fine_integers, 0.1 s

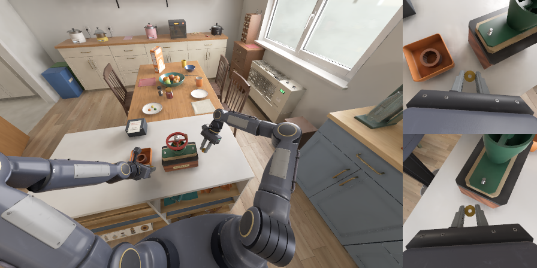R 507 -134 78, -28 48 -83, 86 51 0, 24. L 451 168 76, 47 -31 -83, -55 -84 0, 26. Base. Camera 51 -17 720, 66 -15 -73, -22 -98 0
50735,-13379,7830,-12857,-22574,-3951,2416,45056,16769,7645,27336,-8112,8433,2585,0,0,0

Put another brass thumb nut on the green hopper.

50742,-11298,12452,-11142,-23322,-3449,1427,47228,13913,11831,27315,-8131,8429,1668,6,5,0
